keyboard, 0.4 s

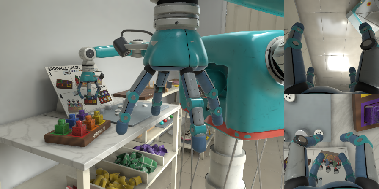R -268 214 1086, 1 100 0, -96 1 -28, 50, tips 0 -32 123, 31 0 123, 0 31 123, -32 0 123. L 44 95 297, 0 100 0, -27 0 96, 126, tips 0 73 123, 73 0 123, 0 -73 123, -73 0 123. Base. Camera 335, 0 18 98, 100 -1 0

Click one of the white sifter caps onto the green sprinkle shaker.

R> d8 f39 w43
